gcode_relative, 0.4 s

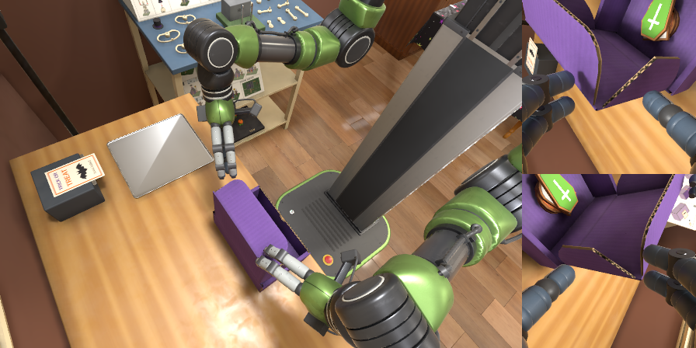R 520 -120 979, 30 75 -60, 33 50 80, 55, tips 0 -37 146, 12 35 147, -12 36 146. L 550 103 979, 14 -72 -68, -31 62 -72, 55, tips 0 37 146, 12 -35 147, -12 -35 147. Base. Camera 680 145 1486, -36 -37 -86, -82 56 11

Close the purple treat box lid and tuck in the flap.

T1 G91 G1 X20.3 Y22.0 Z-2.0 A-1.6 B2.5 C6.5 S55.6
T2 G91 G1 X-0.1 Y0.6 Z0.0 A0.0 B0.0 C0.0 S55.3
